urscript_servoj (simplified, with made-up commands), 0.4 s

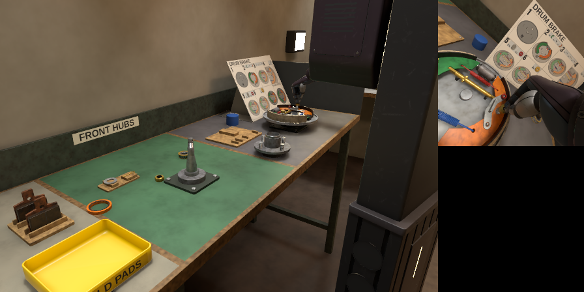R joints 75 67 -106 62 121 -27 -33, 530 -460 103, 0 0 -100, 98 17 0, 0, tips 10 36 104, 14 42 105, 5 38 53, -8 36 48, -18 35 43. Torso joints 789. Base. Camera -311 668 412, 73 -58 -36, -63 -78 0
servoj([1.3060, 1.1665, -1.8426, 1.0854, 2.1133, -0.4700, -0.5725])
rq_move(255)
set_thumb([0.010, 0.036, 0.104])
set_index([0.014, 0.042, 0.105])
set_middle([0.005, 0.038, 0.053])
set_ring([-0.008, 0.036, 0.048])
set_little([-0.018, 0.035, 0.043])
set_torso([0.789])
set_base([0.000, 0.000, 0.0000])

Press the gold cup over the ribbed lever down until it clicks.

servoj([1.3064, 1.1656, -1.8415, 1.0841, 2.1120, -0.4716, -0.5714])
rq_move(203)
set_thumb([0.012, 0.019, 0.104])
set_index([0.013, 0.060, 0.106])
set_middle([0.005, 0.036, 0.061])
set_ring([-0.008, 0.034, 0.054])
set_little([-0.018, 0.033, 0.050])
set_base([0.000, 0.000, 0.0006])
